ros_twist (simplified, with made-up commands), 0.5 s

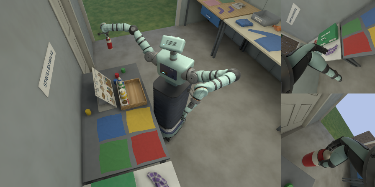R 123 -791 422, -7 5 -100, -58 -81 0, 37, tips 13 11 105, 17 60 105, 3 61 106. L 415 379 397, 0 0 -100, -100 0 0, 81, tips 13 10 103, 18 -89 104, 3 -90 105. Base. Camera 1024 578 1356, -44 -46 -77, -66 75 -7

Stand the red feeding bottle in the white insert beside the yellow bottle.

right_twist: {linear: {x: 0.026, y: 0.019, z: -0.011}, angular: {x: 0.00, y: 0.00, z: 0.17}}
right_gripper: {position: 0.022}
right_thumb: {thumb_x: 0.000, thumb_y: 0.000, thumb_z: 0.000}
right_index: {index_x: 0.000, index_y: 0.000, index_z: 0.000}
right_middle: {middle_x: 0.000, middle_y: 0.000, middle_z: 0.000}
left_twist: {linear: {x: 0.000, y: 0.000, z: 0.000}, angular: {x: 0.00, y: 0.00, z: 0.00}}
left_gripper: {position: 0.081}
left_thumb: {thumb_x: 0.000, thumb_y: 0.000, thumb_z: 0.000}
left_index: {index_x: 0.000, index_y: 0.000, index_z: 0.000}
left_middle: {middle_x: 0.000, middle_y: 0.000, middle_z: 0.000}
cmd_vel: {linear: {x: 0.000, y: 0.000}, angular: {z: 0.002}}
